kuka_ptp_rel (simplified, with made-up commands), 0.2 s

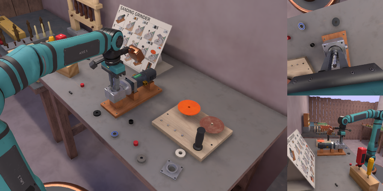R joints -49 -8 111 -1 77 18, 399 382 130, 1 -1 -100, -51 86 -2, 21. Base. Camera 341 -538 810, 16 76 -63, 98 -20 0

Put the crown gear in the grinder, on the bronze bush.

PTP_REL {A1 -0.14, A2 0.09, A3 0.18, A4 0.00, A5 -0.28, A6 0.14}
GRIP(10.6)
